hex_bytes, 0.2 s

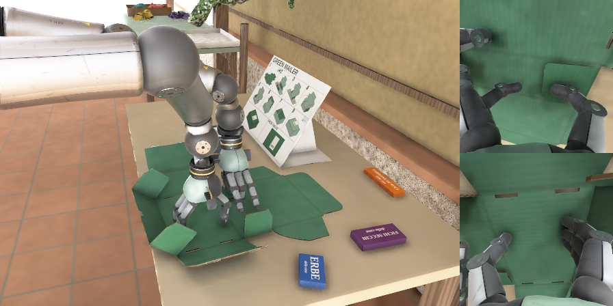R -60 611 774, 0 100 -1, -93 -1 -38, 85, tips 0 -53 145, 23 50 146, 0 50 146, -23 56 146. L 19 614 897, 6 98 -19, -36 20 91, 43, tips 0 31 129, 23 -102 129, 0 -30 130, -23 -102 129. Base. Camera 631, 1 47 88, 100 -1 0

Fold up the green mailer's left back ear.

80080080080080080070B8008008008008008008008008008008008007FE823788800800800A3C800811806800800800800800800800800800800801803
